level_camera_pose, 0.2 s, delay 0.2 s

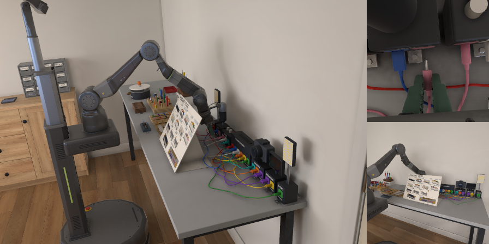R 109 767 1745, 25 96 7, 26 1 -97, 11. Base. Camera 1619, -3 37 93, 100 7 0
R527692686525596507526501403011 B500500500

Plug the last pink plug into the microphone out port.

R527693686525596507527500404000
